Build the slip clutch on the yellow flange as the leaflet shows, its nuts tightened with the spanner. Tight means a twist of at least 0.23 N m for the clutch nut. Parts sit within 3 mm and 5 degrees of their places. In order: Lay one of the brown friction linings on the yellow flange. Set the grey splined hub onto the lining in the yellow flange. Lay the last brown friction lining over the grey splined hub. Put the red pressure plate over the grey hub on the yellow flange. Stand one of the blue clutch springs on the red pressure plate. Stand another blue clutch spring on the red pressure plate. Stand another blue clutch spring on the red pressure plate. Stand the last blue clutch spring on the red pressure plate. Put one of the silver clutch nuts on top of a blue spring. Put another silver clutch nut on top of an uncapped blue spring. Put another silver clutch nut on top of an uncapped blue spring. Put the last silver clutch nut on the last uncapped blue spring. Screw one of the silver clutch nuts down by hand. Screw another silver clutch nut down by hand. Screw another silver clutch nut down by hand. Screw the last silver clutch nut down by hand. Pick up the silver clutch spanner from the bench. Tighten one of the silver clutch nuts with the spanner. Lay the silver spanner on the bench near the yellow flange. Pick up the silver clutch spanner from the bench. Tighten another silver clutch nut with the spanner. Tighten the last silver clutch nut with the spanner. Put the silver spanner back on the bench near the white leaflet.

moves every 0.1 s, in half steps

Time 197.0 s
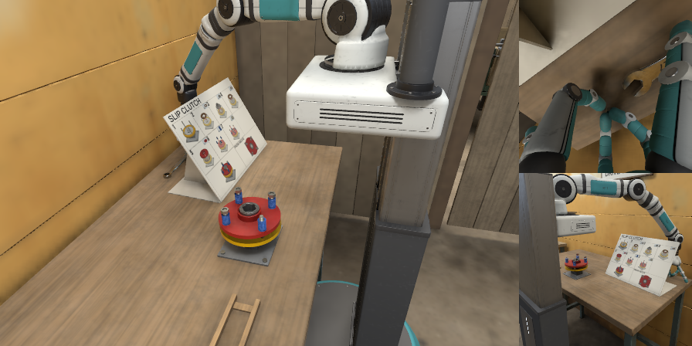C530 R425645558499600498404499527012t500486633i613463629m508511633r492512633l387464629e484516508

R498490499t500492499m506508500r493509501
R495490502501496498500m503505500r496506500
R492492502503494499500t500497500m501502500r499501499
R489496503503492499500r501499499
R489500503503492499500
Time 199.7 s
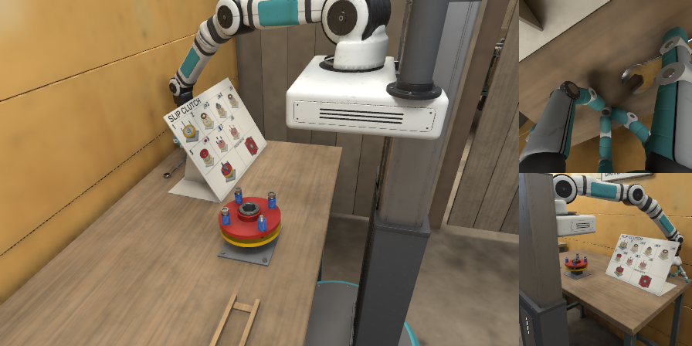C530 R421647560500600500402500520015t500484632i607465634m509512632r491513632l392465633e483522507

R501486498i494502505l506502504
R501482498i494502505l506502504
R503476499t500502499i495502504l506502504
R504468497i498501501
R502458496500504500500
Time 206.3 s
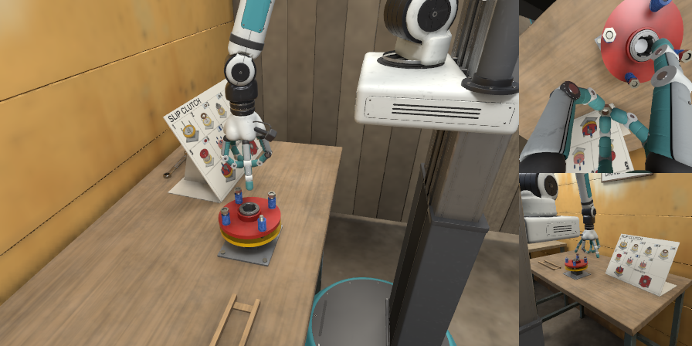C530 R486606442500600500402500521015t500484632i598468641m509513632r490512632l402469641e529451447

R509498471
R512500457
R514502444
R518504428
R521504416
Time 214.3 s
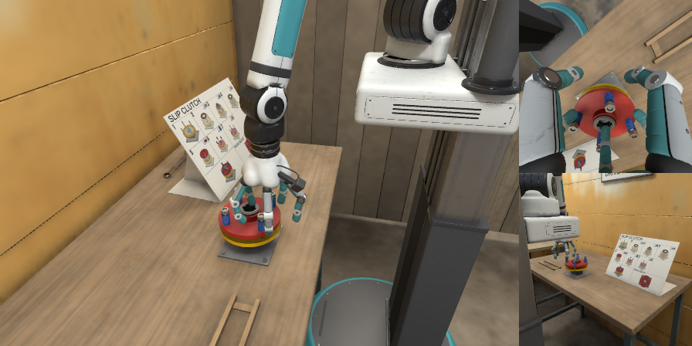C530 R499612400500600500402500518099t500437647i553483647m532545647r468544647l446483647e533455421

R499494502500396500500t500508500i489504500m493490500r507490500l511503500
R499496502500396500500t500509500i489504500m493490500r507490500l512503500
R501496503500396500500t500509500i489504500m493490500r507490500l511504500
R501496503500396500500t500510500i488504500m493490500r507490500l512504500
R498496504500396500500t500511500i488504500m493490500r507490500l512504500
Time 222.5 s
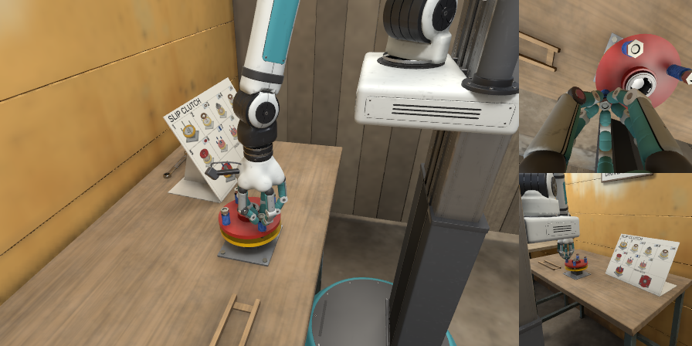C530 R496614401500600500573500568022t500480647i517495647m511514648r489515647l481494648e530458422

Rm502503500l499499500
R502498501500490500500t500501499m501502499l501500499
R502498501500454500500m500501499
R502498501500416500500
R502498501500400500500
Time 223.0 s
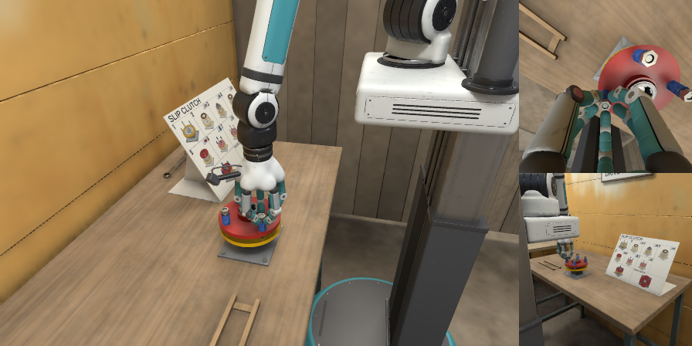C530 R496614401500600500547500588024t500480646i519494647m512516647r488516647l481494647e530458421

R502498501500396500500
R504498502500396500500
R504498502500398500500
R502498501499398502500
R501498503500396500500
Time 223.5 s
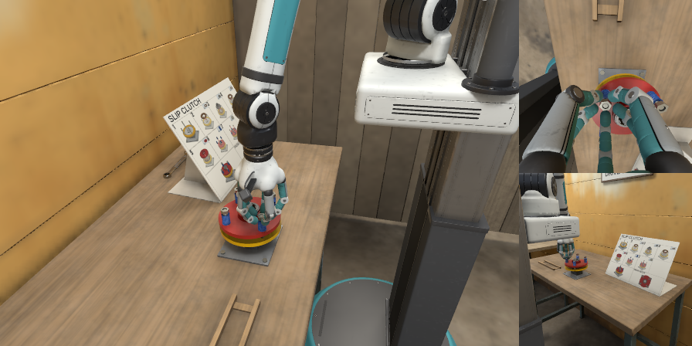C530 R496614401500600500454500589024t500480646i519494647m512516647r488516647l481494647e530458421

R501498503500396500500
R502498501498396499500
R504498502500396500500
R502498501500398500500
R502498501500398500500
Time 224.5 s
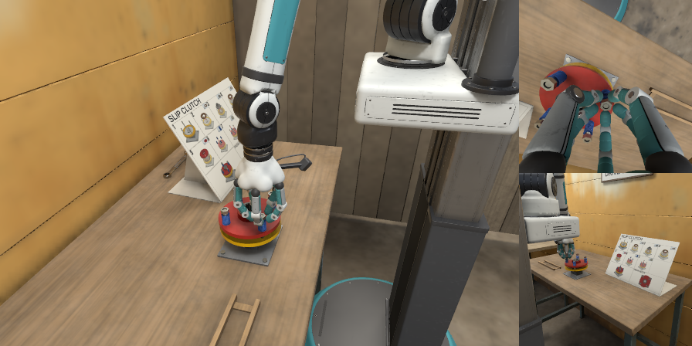C530 R496614401500600500436500424024t500480646i519494647m512516647r488516647l481494647e530458421

R502498501500398500500
R504500502500396500500
R502498501500396500500
R502498501500396500500
R502498501500396500500
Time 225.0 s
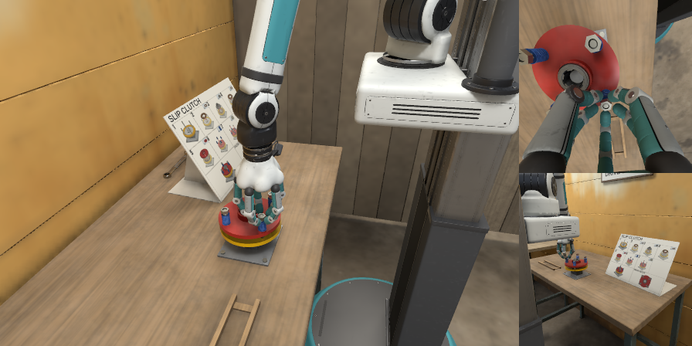C530 R496614401500600500527500404024t500480646i519494647m512516647r488516647l481494647e530458421

R504498502500398500500
R504498502500398500500
R504498502500396500500
R502498501500396500500
R502498501500396500500
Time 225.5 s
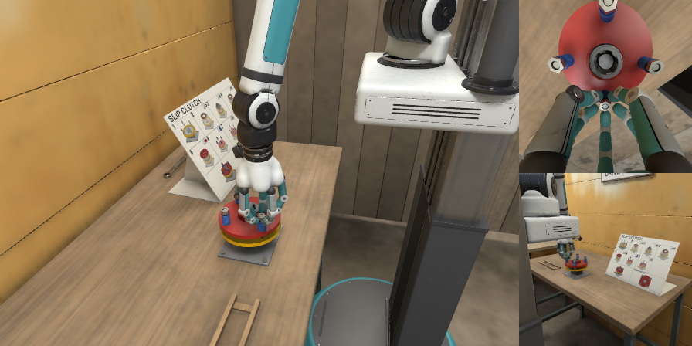C530 R496614401500600500595500468024t500480646i519494647m512516647r488516647l481494647e530458421

R504498502500396500500
R504498502500410500500
R502498501498450499500
R502498501498484499500
hold
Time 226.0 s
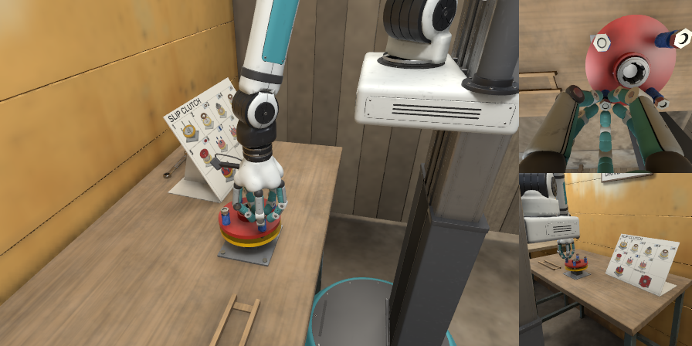C530 R496614401501600500596499530024t500480646i519494647m512516647r488516647l481494647e530458421

hold
Rt500502500i497501500m499498500r502497500l503501500
Rt500505500i495502500m497496500r504495500l505501500
Ri495502500m497496500
Rt500505500i494502500m497496500r504495499l505502500
Rt500505500i499500499m497495500r501498499l505502500
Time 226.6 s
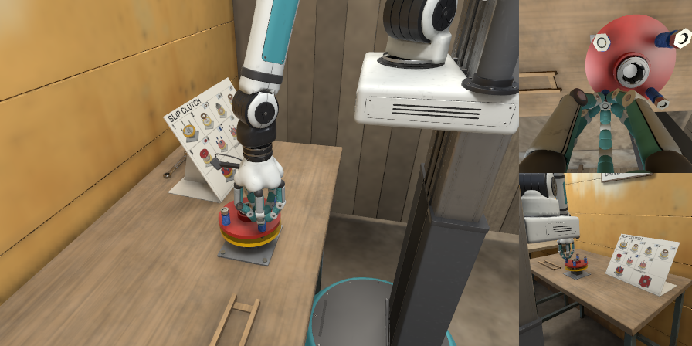C530 R496614401501600500596499529016t500484647i515495648m510513647r491513648l485495647e530458421

Rt500501500i496501498m498497499r503496498l503501499
Rt500502498i494502496m497496497r504494496l504501497
hold
R501500503499512502500r504495497
R502498501499552502500i495502498r504496498
R502498501500588500500
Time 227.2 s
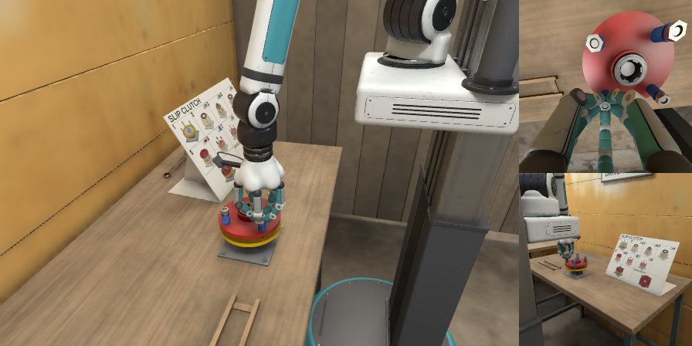C530 R496614401500600500599500513015t500484646i514495647m509513647r491512647l485495647e530458421

R502498501500602500500
R502498501502604501500
R502498501502602501500
R501498503500602500500
R501498503500604500500
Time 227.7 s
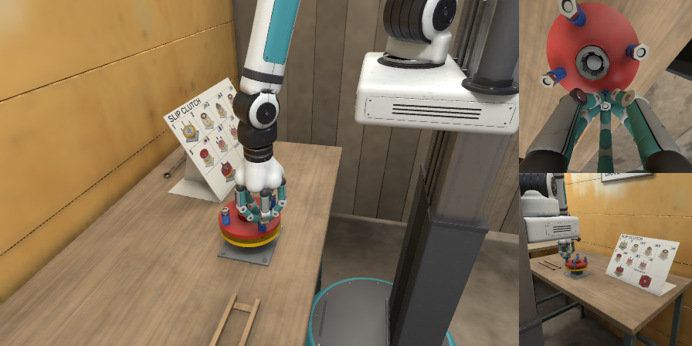C530 R496614401500600500567500426015t500485646i515495647m509513647r491512648l485495647e530458421

R502498501500604500500i495504497r503495497l504500498
R502498501500604500500
R501498503500604500500
R501498503500604500500
R504498502500604500500
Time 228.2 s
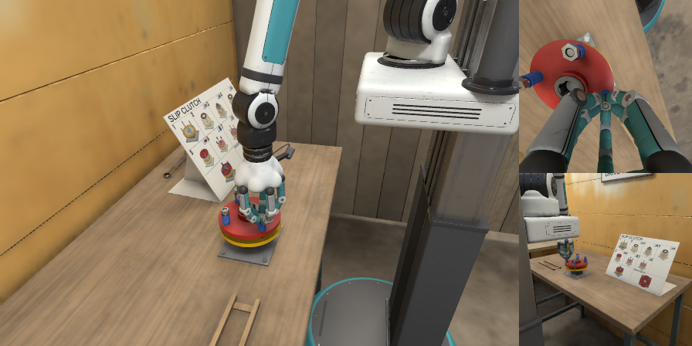C530 R496614401500600500476500403015t500485646i515495647m510513647r491512648l486495646e530458421

R504498502500604500500
R501498503500604500500
R501498503500602500500
R504498502502602501500
R504498502502604501500
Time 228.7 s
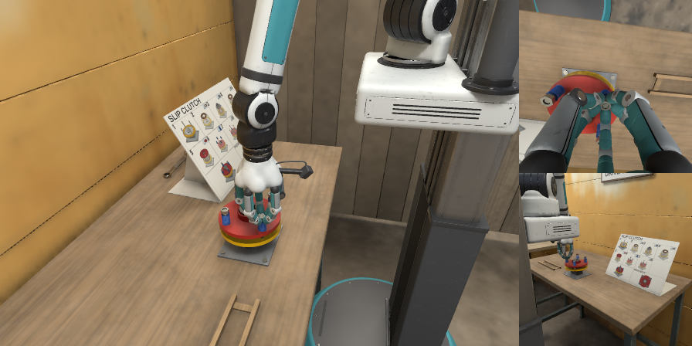C530 R496614401500600500406500465015t500485646i515495647m510513647r491512647l486495646e530458421

R504498502500604500500
R503498504499604502500
R503498504499604502500
R502498501500604500500
R502498501500604500500
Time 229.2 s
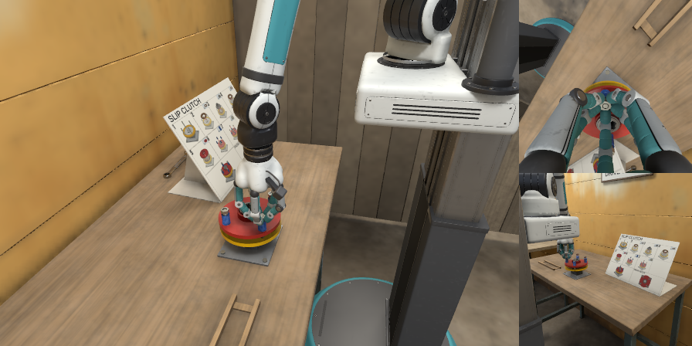C530 R496615401500600500419500559015t500485646i515495647m510513647r491512647l486495646e530458421

R502498501500604500500
R504498502500602500500
R504498502500602500500
R502498501499604502500
R502498501500604500500
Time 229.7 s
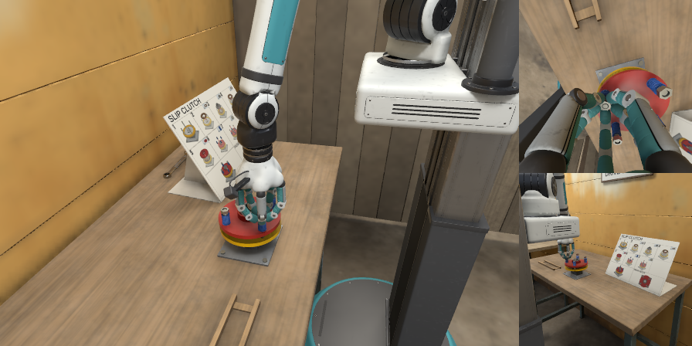C530 R496615401500600500503500600015t500485646i515495647m509513647r491512647l486495646e530458421

R502498501500604500500
R502498501500604500500m496496497l503501499
R502498501502586501500
R502498501502546501500
R502498501499514502500
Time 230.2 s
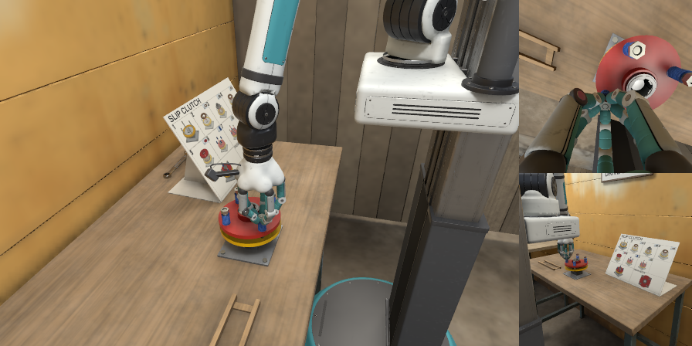C530 R496615401500600501573499568015t500485646i515495647m509513647r491512647l486495647e530458421

hold
R502498501500500500500
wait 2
Rt500501499i497502498m498497498r502497498l502501499
Rt500501500i499500500m500499500r500499500l501500500
Rt500499500i501500500m500501500r500501500l499500500
Rm500501500r500501500
Rt500498500i501500500m500501500r499501500l499499500
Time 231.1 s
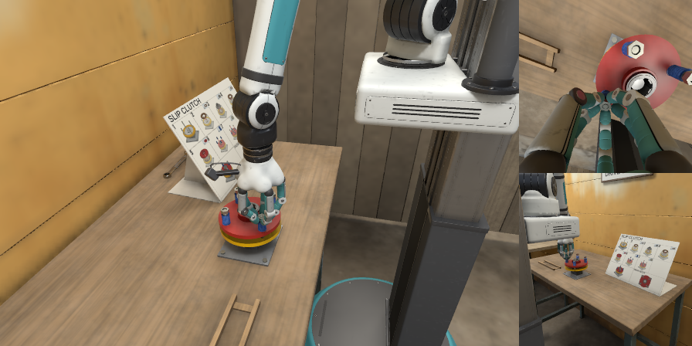C530 R496615401500600500574500568018t500483646i516495647m510515647r490514648l484494647e530458421

Rt500498500i501500500m501501500l498499500
Rt500497500i503499500m502502499r498502499l497499500
Rt500498500
Ri503499500r498502500l497499500
Rr499502500l498500500
R504498502500484500500i501500499
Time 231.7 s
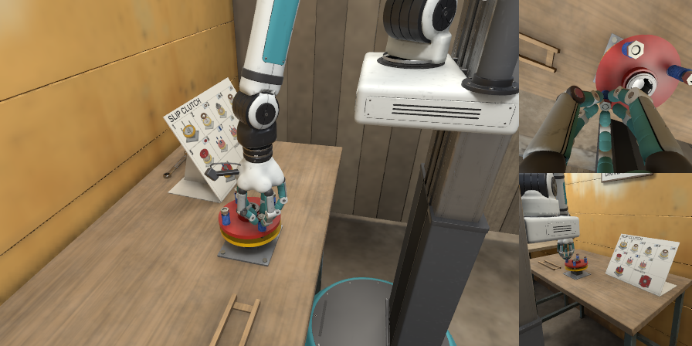C530 R496615401500600500573500569023t500481646i519494647m512516646r488516647l481493647e530458421

R504498502500444500500t500499500i500500499
R504498502500410500500
R502498501500398500500
R502498501500398500500
R502498501498398499500
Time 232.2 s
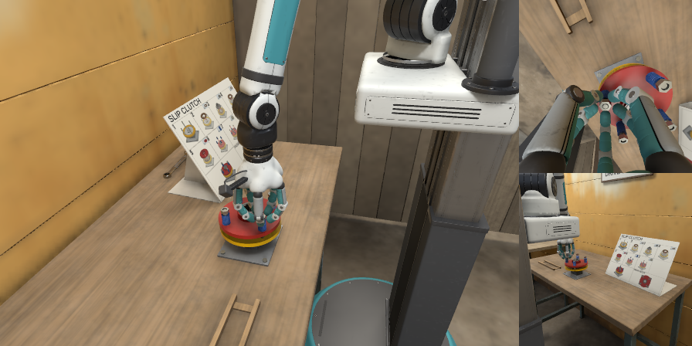C530 R496615401500600500497500600024t500480646i519494646m512516646r488516647l481494647e530458421

R503498504498396499500
R503498504500396500500
R502498501500396500500
R503498499500396500500
R502498501500396500500
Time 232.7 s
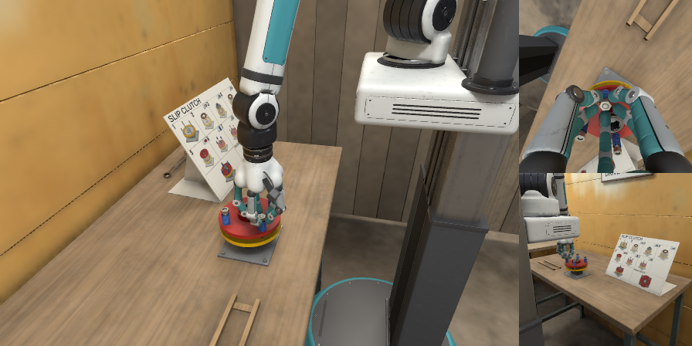C530 R496615401500600500415500553024t500480646i519494646m512516646r488516647l481494647e530458421

R502498501500398500500
R502498501498398499500
R504498502498396499500
R503498504500396500500
R502498501500396500500
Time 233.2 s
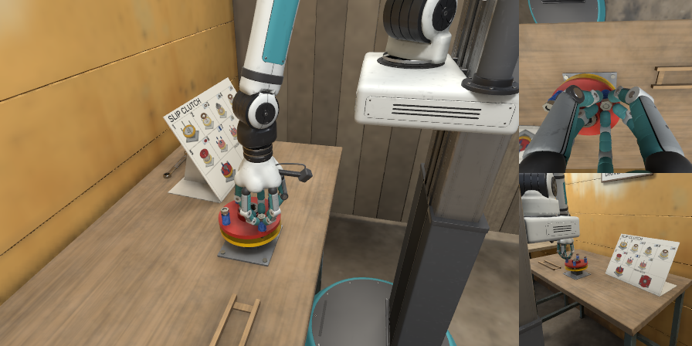C530 R496615401500600500409500459024t500480646i519494646m512516646r488517647l481494647e530458421

R502498501500396500500
R502500501499398502500
R504498502500398500500
R504498502500396500500
R502498501500396500500
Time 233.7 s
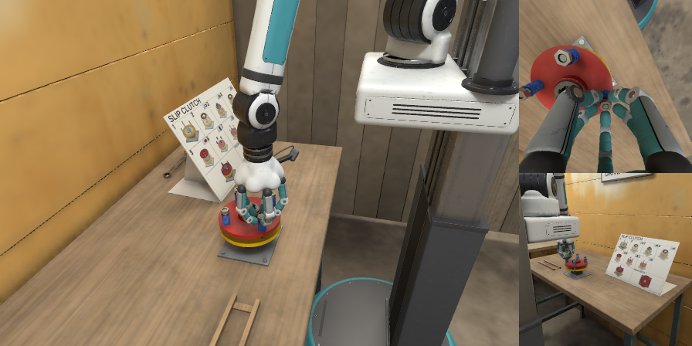C530 R496615401500600500482500402024t500480646i519494646m512516646r488517647l481494647e530458421

R502498501500396500500
R502498501500396500500
R504498502500398500500
R504498502500398500500
R502498501500396500500
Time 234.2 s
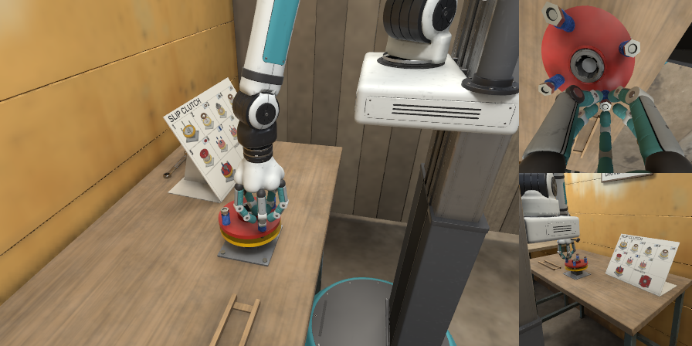C530 R496615401500600500572500430024t500480646i519494646m512516646r488517647l481494647e530458421

R502498501500396500500
R504498502500396500500
R504498502498396499500
R502498501498398499500
R501498503499418502500
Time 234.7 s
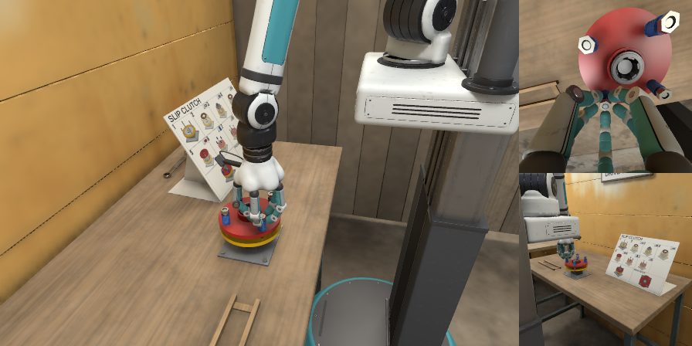C530 R496615401500600500598500518024t500480646i519494646m512516646r488517647l481494647e530458421

R502498501499456502500
hold
R502498501
hold
Rt500503500i497501500m499498500r503497499l504501499
Rt500504500i496501500m498497500r504495499l505502499
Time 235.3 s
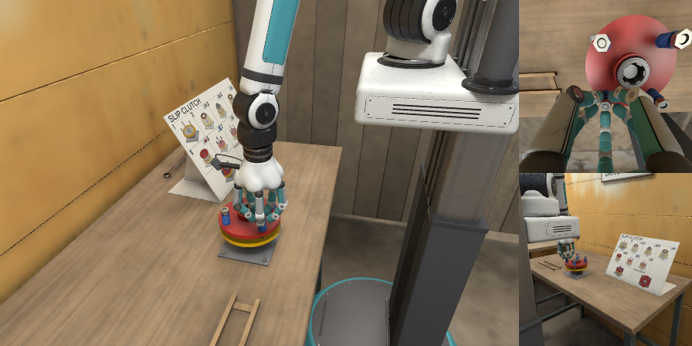C530 R496615401500600500596500529022t500481646i518494647m511516646r489515647l482494647e530458421

Rt500504500i495501500m498497500
Rt500504500i495501500m497496500r503496500l504501500
Rt500505500i495501500r499500500l499500500
Rt500499500i499500500m497496500
Rt500502499i497501498m499498499r502497498l503501498
Rt500503498i495501497m498497498r504494497l506502498
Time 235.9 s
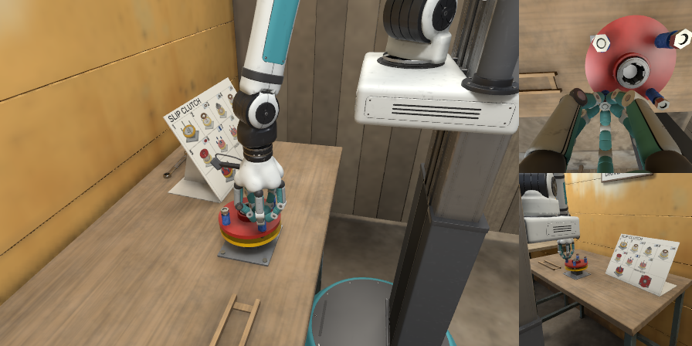C530 R496615401500600500596500529015t500484647i514495647m509512647r490513647l484495646e530458421

R502500501500520500500r504495498
R502498501500560500500i496501498l505501498
R504498502500590500500i496502498
R504500502500602500500
R502498501500604500500r502495498
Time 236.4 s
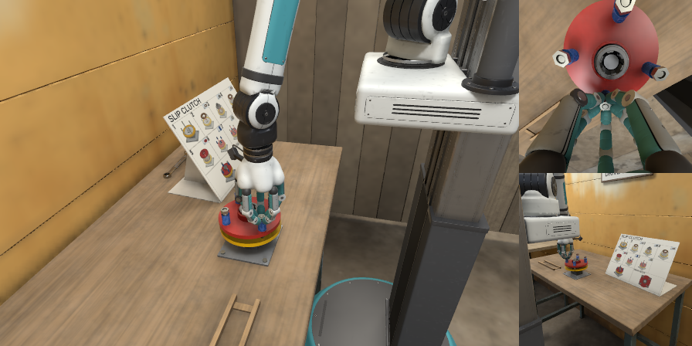C530 R496615401500600500593500462014t500484647i514495647m509512647r492513647l484496647e530458421

R502498501500604500500
R502500501500604500500
R502498501500604500500
R502498501500604500500
R502500501500602500500
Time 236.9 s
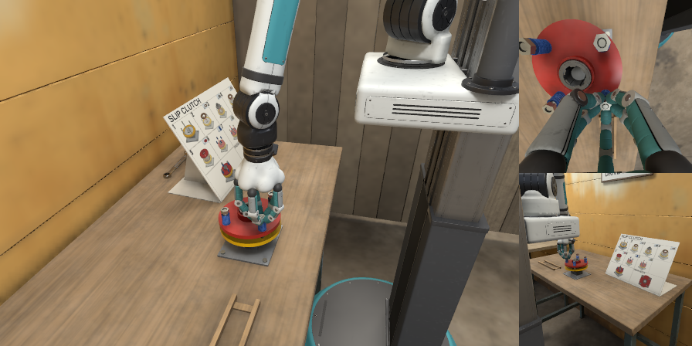C530 R496615401500600500520500402014t500484647i514495647m509512647r492513647l485496647e530458421

R502498501500602500500
R502498501500604500500
R502500501500604500500i496503498m496499498r501495498l504499498
R502498501500604500500
R502498501500604500500
